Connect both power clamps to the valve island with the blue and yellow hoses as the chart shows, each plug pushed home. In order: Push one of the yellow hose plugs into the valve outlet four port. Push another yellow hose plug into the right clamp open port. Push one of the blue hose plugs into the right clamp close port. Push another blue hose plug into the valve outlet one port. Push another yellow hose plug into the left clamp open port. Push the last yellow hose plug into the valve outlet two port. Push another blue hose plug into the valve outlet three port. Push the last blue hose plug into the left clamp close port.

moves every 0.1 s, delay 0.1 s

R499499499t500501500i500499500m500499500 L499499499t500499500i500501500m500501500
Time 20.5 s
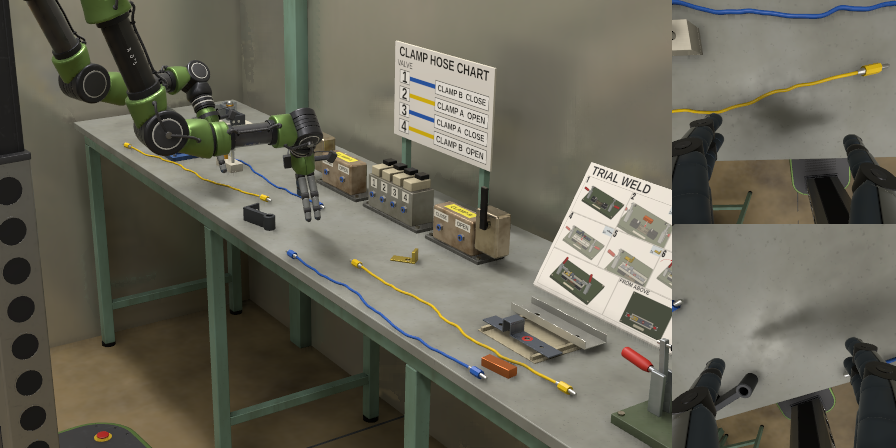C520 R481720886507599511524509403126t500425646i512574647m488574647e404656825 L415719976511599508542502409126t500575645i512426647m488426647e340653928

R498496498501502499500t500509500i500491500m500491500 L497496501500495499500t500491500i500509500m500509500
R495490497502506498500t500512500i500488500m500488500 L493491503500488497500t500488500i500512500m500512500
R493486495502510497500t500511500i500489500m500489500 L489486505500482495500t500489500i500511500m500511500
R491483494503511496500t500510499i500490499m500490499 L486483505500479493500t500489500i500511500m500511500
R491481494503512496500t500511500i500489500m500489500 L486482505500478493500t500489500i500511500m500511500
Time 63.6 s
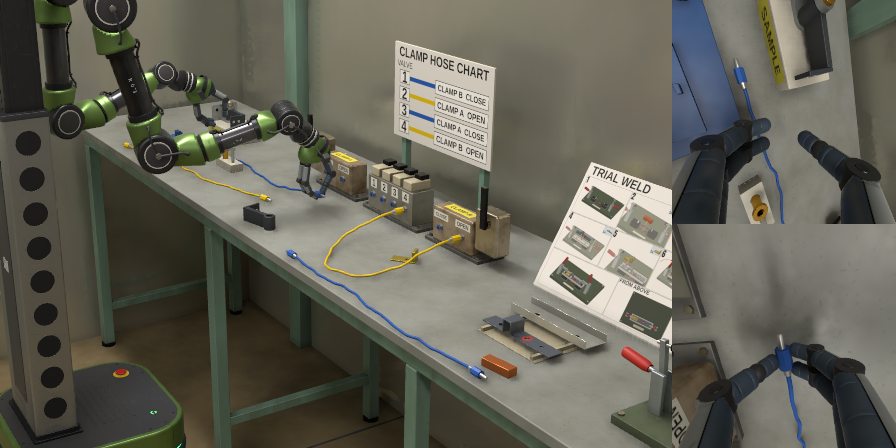C520 R488730942511599506415512449010t500487644i512514646m488514646e386692906 L407714999540584537586451517029t500524645i512477646m488477647e306694992

R499464499512500481500t500523488i500479490m500480491
R499465500512500481500t500520490i500481491m500482492
R499467500511500482500
R499471499510500484500
R499480499507500489500t500520491i500482492m500483492
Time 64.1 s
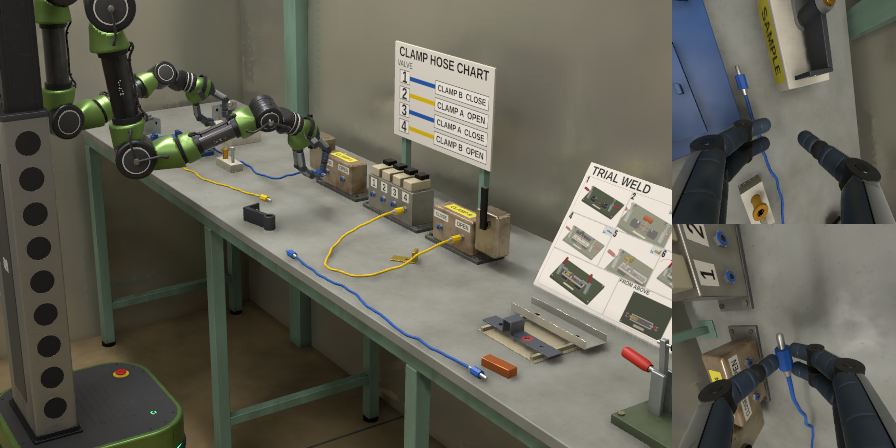C520 R488716943536591522422542453010t500487644i512513646m488514646e374694902 L407714999540584537586451517029t500524645i512477646m488477647e306694992

Rt500519492m500484493
hold
R500498500t500519491
hold
hold
B500498500
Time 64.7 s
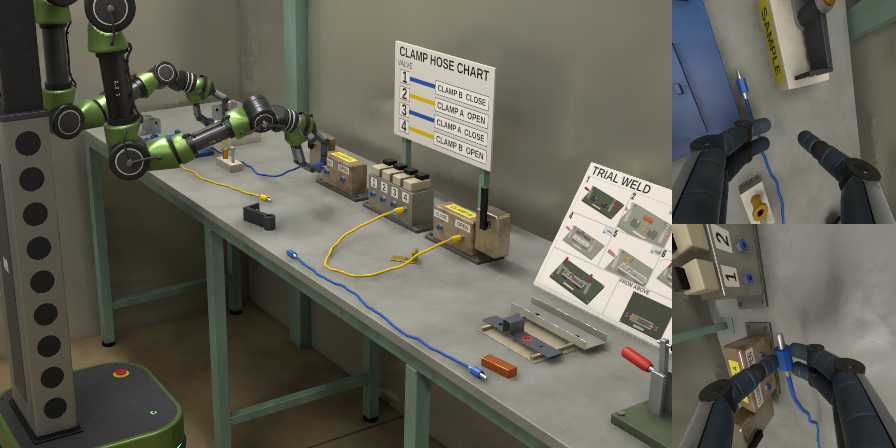C520 R488712943542587526426550455010t500487644i512513646m488514646e370694901 L407714999540584537586451517029t500524645i512477646m488477647e306694992

B500493500
B500485501
B500477501
B500470501
B501463500
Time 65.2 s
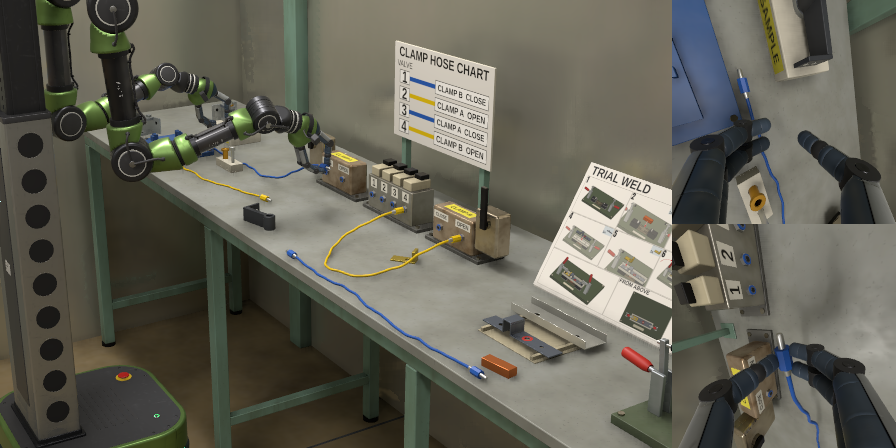C520 R492712937543587526426550455010t500487644i512513646m488514646e373694896 L411714999540584537586451517029t500524645i512477646m488477647e309694987

B501456501
B501450501
B500445501
B500441502
Rm500483492 B501437502
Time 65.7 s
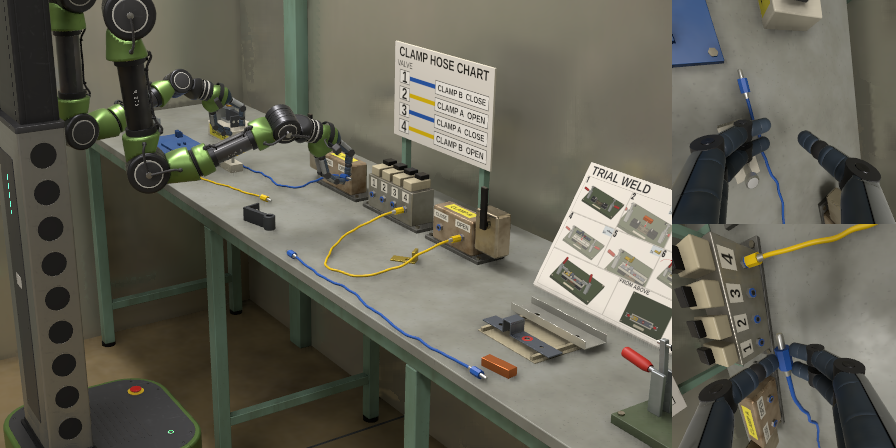C520 R506712915542587526426550455010t500487644i512513646m488514646e387694874 L424714999540584537586451517029t500524645i512477646m488477647e322694965

B501434501
B500432501
B500431502
B501431502
B501432502
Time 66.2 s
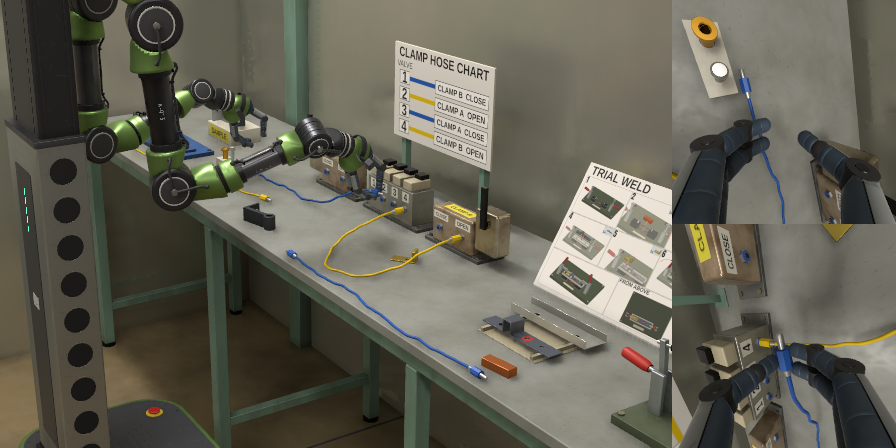C520 R523712887542587526426550454010t500487644i512513646m488514646e406694843 L441714999540584537586451518029t500524645i512477646m488477647e341694934

B501434502
B501436502
R498499500500500499500 B501440501
B500444501
B500449501
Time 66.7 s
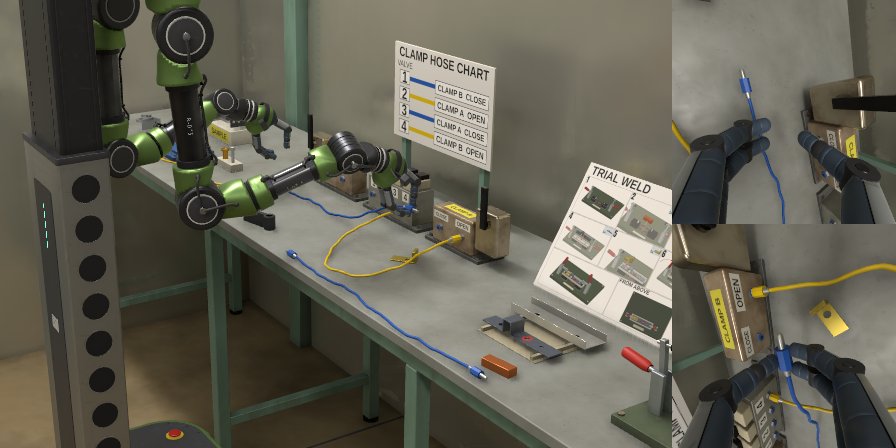C520 R544712854542587527427550454010t500487644i512513646m488514646e425694813 L461714982539584538586451518029t500524645i512477646m488477647e360694903

R498498501 B501454501
B501461501
B500468501
B500475501
B500483501
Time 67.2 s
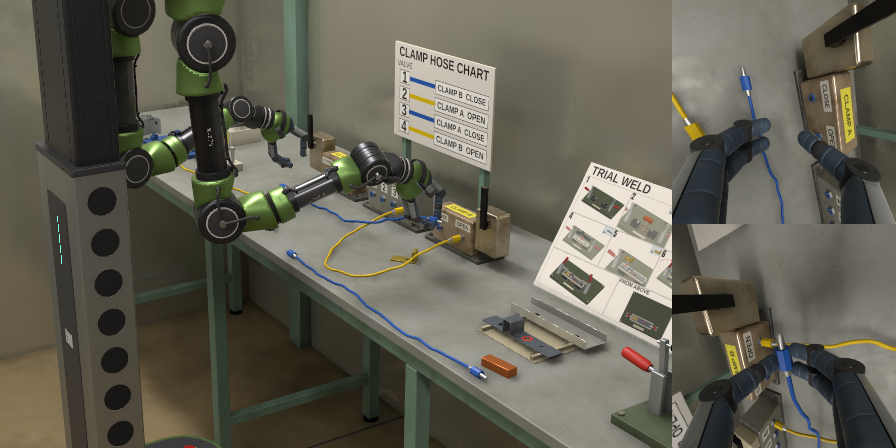C520 R556712836542587527427550454010t500487644i512513646m488514646e438694793 L472714963539584538586452518029t500524645i512477646m488477647e372694883

Rt500518492 B500491500
hold
hold
hold
hold
